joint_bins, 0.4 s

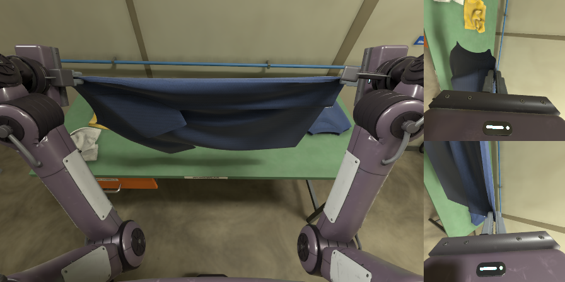R joints 24 1 10 130 34 -100 48, 545 -318 1354, 82 0 -57, 57 0 82, 5. L joints 25 -7 17 130 14 -100 -122, 545 320 1354, 81 0 -58, 58 0 81, 5. Torso joints 943. Base. Head 0 52. Camera 129 0 1647, 61 0 -79, 0 -100 0

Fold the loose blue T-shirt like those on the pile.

128 128 128 129 128 127 128 16 128 128 128 129 128 127 128 15 128 128 128 128 128 128
